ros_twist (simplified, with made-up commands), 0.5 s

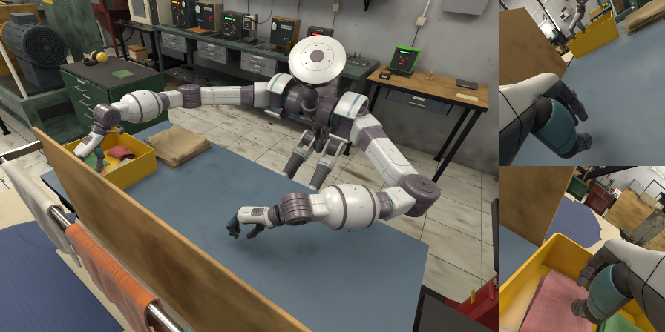R 996 -578 87, 10 0 -99, 99 0 10, 27, tips 22 35 153, 30 82 155, 6 82 154. L 827 122 65, 8 -19 -98, -42 89 -21, 24, tips 22 -36 153, 30 -80 154, 6 -81 154. Base. Camera 1312 462 825, -65 -45 -61, -60 80 5

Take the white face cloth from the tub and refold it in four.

right_twist: {linear: {x: -0.050, y: 0.001, z: 0.085}, angular: {x: 0.00, y: 0.10, z: 0.00}}
right_gripper: {position: 0.032}
right_thumb: {thumb_x: 0.000, thumb_y: 0.000, thumb_z: 0.000}
right_index: {index_x: 0.000, index_y: 0.002, index_z: -0.001}
right_middle: {middle_x: 0.000, middle_y: 0.002, middle_z: 0.000}
left_twist: {linear: {x: 0.000, y: 0.000, z: 0.000}, angular: {x: 0.00, y: 0.00, z: 0.00}}
left_gripper: {position: 0.024}
left_thumb: {thumb_x: 0.000, thumb_y: 0.000, thumb_z: 0.000}
left_index: {index_x: 0.000, index_y: 0.000, index_z: 0.000}
left_middle: {middle_x: 0.000, middle_y: 0.000, middle_z: 0.000}
cmd_vel: {linear: {x: 0.000, y: 0.000}, angular: {z: 0.000}}
